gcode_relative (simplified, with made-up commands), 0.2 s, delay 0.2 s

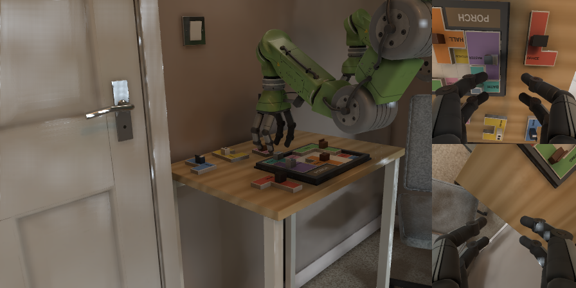R 446 -301 940, 0 1 -100, 72 69 0, 52, tips 19 -34 147, 18 34 146, -18 34 147, -18 -34 147. L 440 125 884, 1 0 -100, -2 100 0, 51, tips 18 34 146, 18 -33 146, -18 -33 147, -18 34 146. Base. Camera -219 892 1162, 73 -63 -26, -66 -75 -5

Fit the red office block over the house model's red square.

T1 G91 G1 X0.0 Y0.0 Z0.0 A0.0 B0.0 C0.0 S52.0
T2 G91 G1 X-17.0 Y18.1 Z-10.2 A0.0 B0.0 C0.0 S52.4
